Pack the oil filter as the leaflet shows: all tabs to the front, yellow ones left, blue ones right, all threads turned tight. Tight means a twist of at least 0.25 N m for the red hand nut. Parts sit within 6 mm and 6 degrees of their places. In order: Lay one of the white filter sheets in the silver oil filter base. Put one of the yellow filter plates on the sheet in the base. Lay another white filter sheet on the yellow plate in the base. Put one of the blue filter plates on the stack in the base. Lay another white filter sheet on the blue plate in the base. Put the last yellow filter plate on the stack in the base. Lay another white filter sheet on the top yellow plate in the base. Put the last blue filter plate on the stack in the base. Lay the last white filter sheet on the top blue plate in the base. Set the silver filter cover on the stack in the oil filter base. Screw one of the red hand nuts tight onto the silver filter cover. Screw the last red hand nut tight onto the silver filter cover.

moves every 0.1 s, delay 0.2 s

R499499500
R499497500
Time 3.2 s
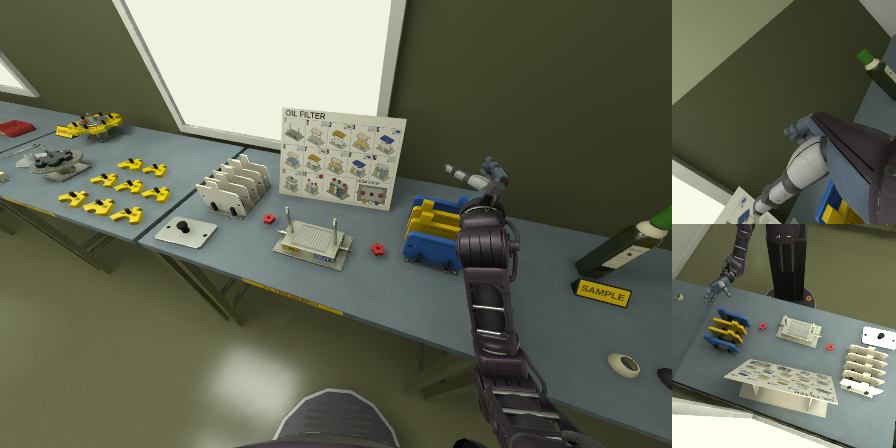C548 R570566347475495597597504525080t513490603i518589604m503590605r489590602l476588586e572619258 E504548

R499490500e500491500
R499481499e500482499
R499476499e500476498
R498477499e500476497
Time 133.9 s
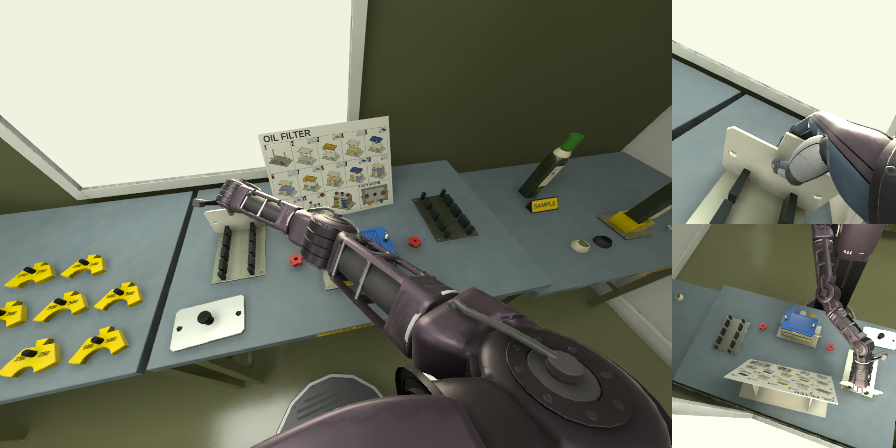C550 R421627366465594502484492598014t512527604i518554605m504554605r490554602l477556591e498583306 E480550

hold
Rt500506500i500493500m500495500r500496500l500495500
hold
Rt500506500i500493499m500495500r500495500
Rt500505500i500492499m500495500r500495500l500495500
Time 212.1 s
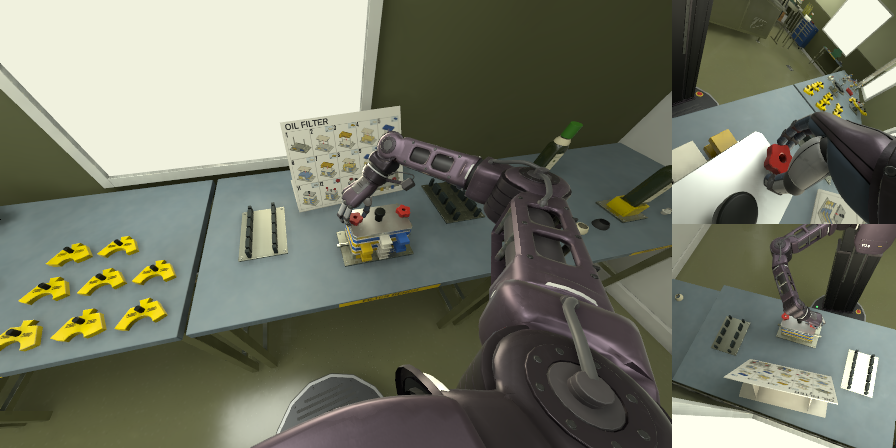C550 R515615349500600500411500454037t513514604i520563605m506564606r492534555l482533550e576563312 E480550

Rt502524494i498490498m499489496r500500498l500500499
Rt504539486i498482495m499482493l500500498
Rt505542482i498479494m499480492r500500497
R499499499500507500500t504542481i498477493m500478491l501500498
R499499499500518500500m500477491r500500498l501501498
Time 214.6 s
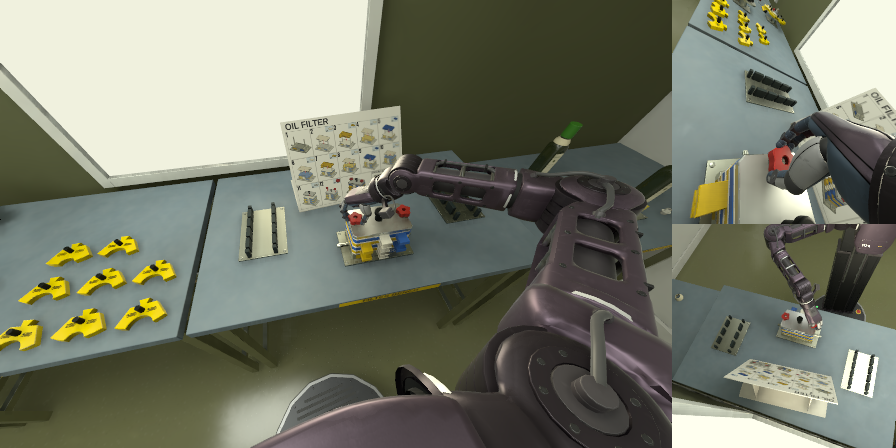C550 R514615348499600500412500547030t512517604i520559605m506562605r491536547l482535543e590560302 E480550

hold
R499499498500500500500
hold
hold
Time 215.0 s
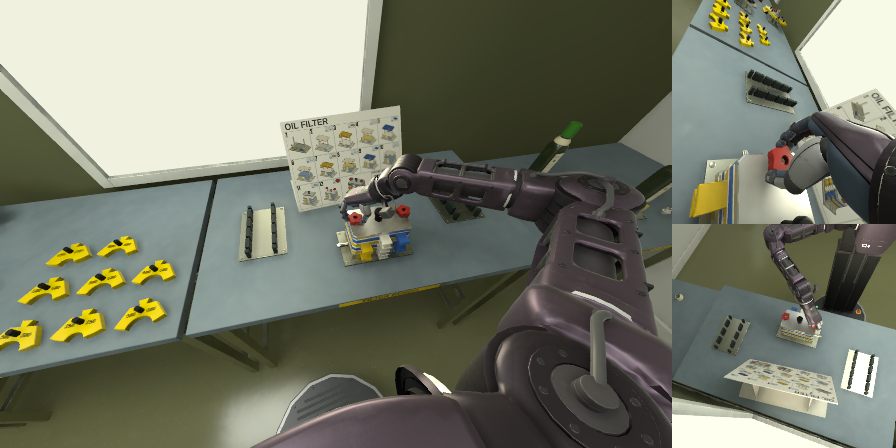C550 R514615347499600500411499546030t513517604i520559605m506562605r491536547l482535543e590560302 E480550

hold
Rt509533488i498484495m498482493
Rt503512498i499495499m499493499
Rt500499500i500501500m500501500
Rt501497500i500503500m501503500
Rt501496500i500505500m501505500
Rt501496500i500506500m500505500r500500501l500498502
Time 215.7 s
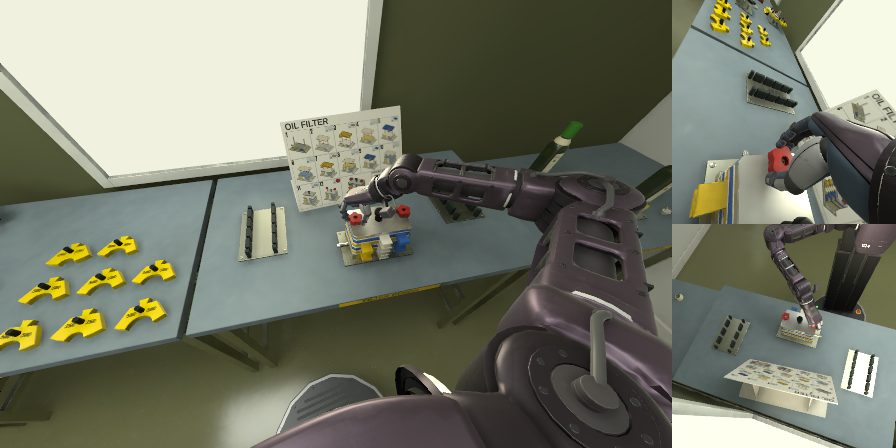C550 R514615347499600500411499546035t512515605i520560605m506564606r491536547l482535543e590560302 E480550

Rt500498500i500503500m499502500r500498505l500499502
Rt500501500m499497500r500499504l500499504
Ri500499500l500499502
Rt500502500r500500502l501498503
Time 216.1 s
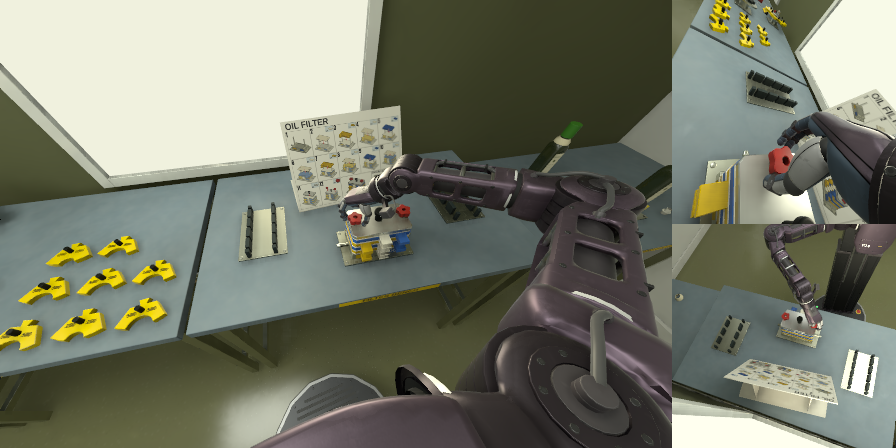C550 R514615347499600500411499546041t513512604i520565605m506567606r491534551l481534545e590560302 E480550

Rl501499503
Rm500499499r500500502l501500503
R499500500500501500500t500494500i500506500m500507499r500500502l500500502
R500500500500502499500m500508499
R500499500500503499500m500507500
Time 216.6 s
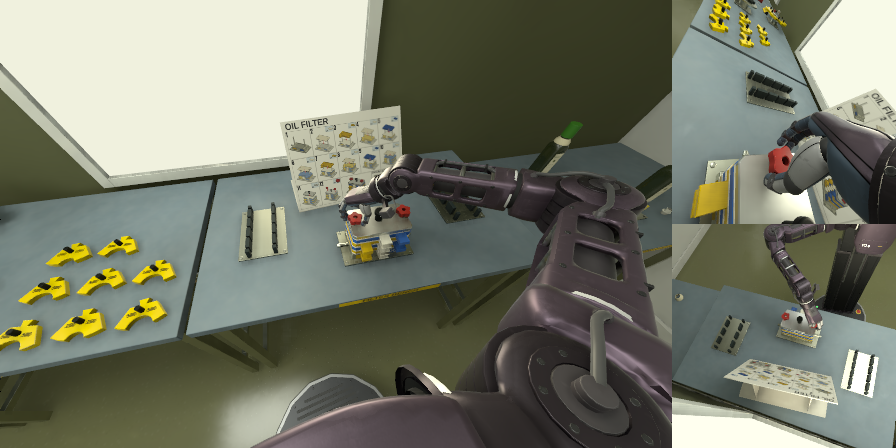C550 R514615347499600500411499546038t513514605i520564605m505565605r491534553l482533549e590560302 E480550

Rt500498500m500502500r500500501
R499499500i500501500m500499500
hold
R499498499
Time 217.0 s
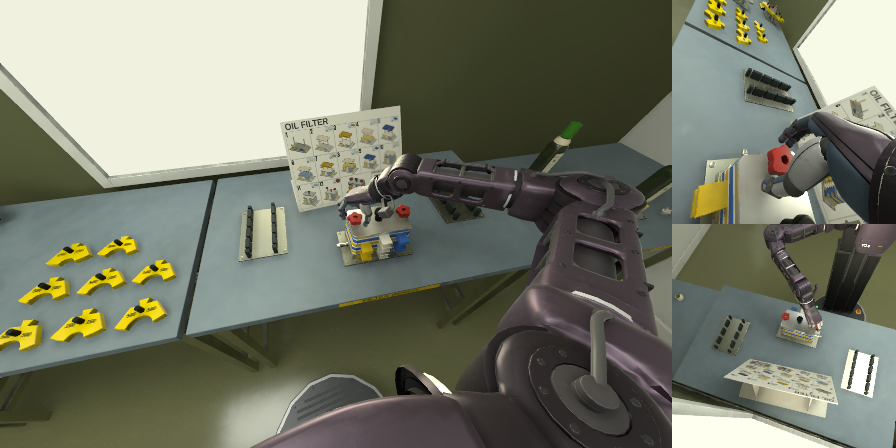C550 R514615348500600500413500549050t513508605i520570605m505571605r491534555l482533550e590559302 E480550

R499495499
R499488498500499501500
R499480498500498502500
R502473495501495504500
R506468490503492507500
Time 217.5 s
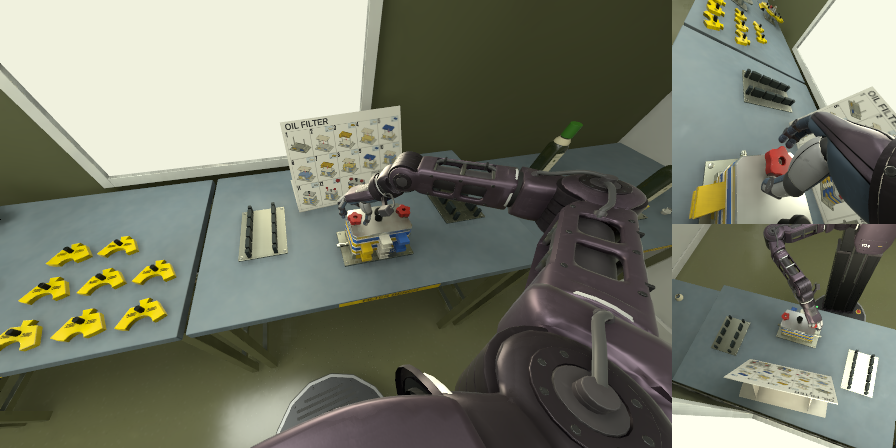C550 R514612348499600499412499548050t513508605i520570605m505571605r491534555l482533550e590558302 E480550

R514466481504490510500
R520465472505489513500
R525468466505489515500
R526472464506490514500
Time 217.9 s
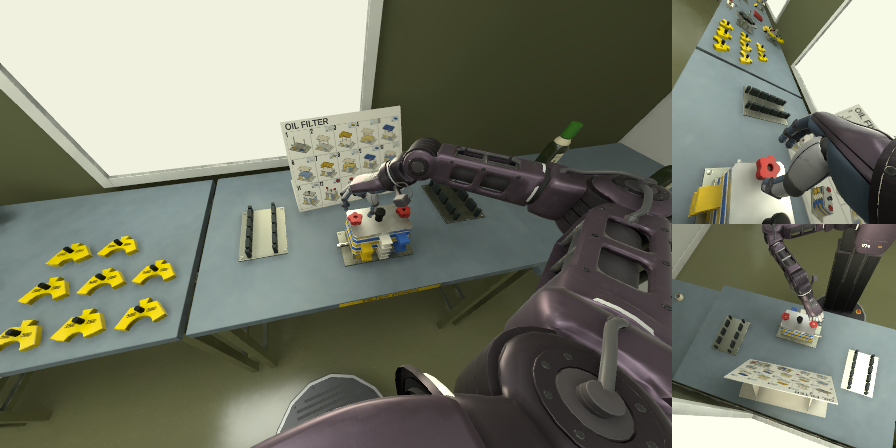C550 R517600343489599503408489538050t513508605i520570605m505571605r491534555l482533550e599555293 E480550

R522478468505492512500
R515485476504494509500
R508492486
R503496494500498502500
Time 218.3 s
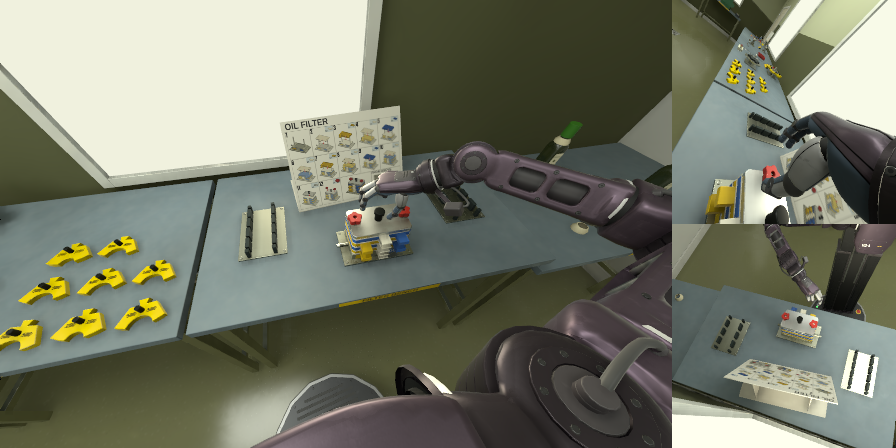C550 R526590331471595508408470525050t513508605i520570605m505571605r491534555l482533550e608552277 E480550

R500499498500499501500
hold
hold
hold
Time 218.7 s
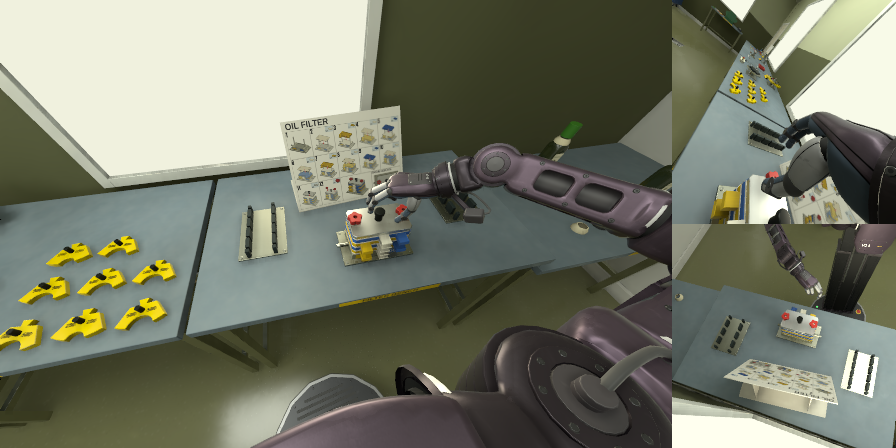C550 R527588328467594508409466522050t513508605i520570605m505571605r491534555l482533550e609552274 E480550

hold
hold
hold
hold
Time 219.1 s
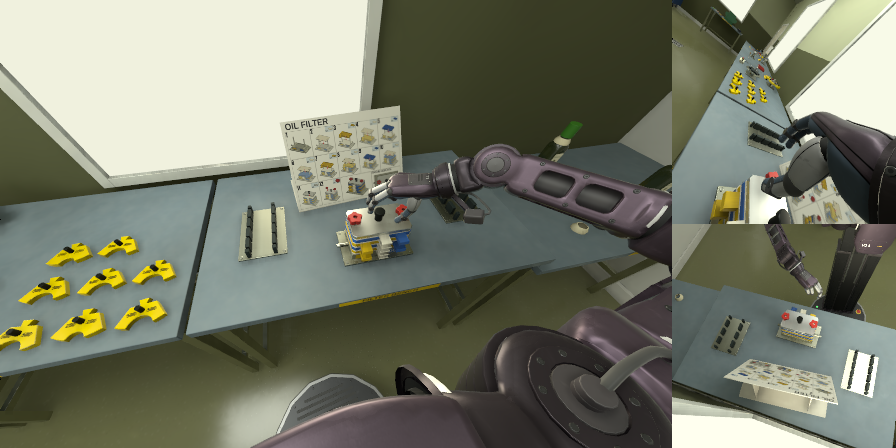C550 R527588328467594508409466522050t513508605i520570605m505571605r491534555l482533550e609552274 E480550

hold
hold
hold
hold
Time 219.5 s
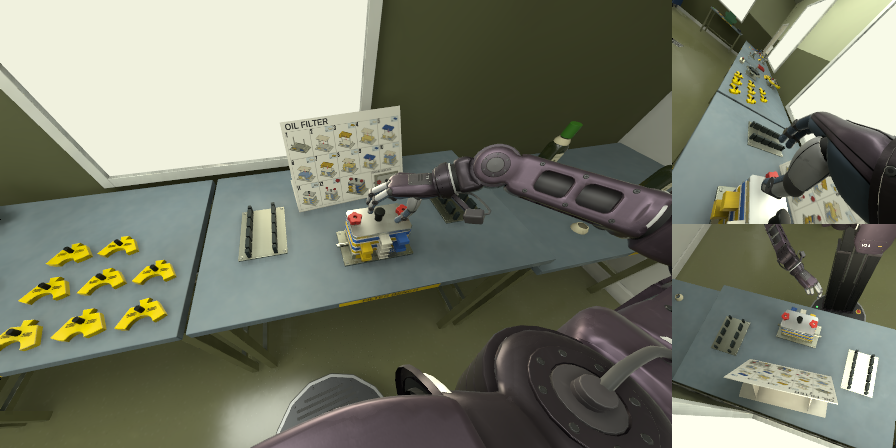C550 R527588328467594508409466522050t513508605i520570605m505571605r491534555l482533550e609552274 E480550

done
